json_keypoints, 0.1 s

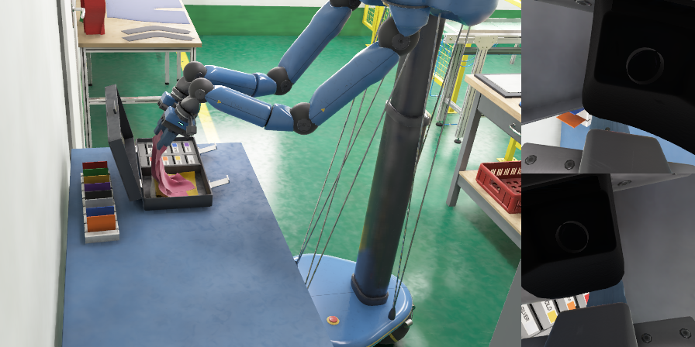R 721 -53 198, 52 12 -85, 85 0 52, 2. L 721 45 197, 52 -7 -85, -85 0 -52, 2. Base. Camera 873 1758 1102, -23 -83 -50, -97 22 8
{"right": {"points": [658.8, -67.6, 299.5, 711.7, -53.1, 192.2, 730.6, -53.1, 203.8]}, "left": {"points": [658.4, 53.5, 298.7, 711.3, 44.9, 190.8, 730.2, 44.9, 202.3]}, "base": [0.0, 0.0, 0.000]}

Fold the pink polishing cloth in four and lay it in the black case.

{"right": {"points": [671.1, -67.5, 283.9, 722.0, -53.1, 175.7, 739.5, -53.1, 185.8]}, "left": {"points": [669.7, 53.5, 282.5, 721.6, 44.9, 174.2, 738.8, 44.9, 184.3]}}
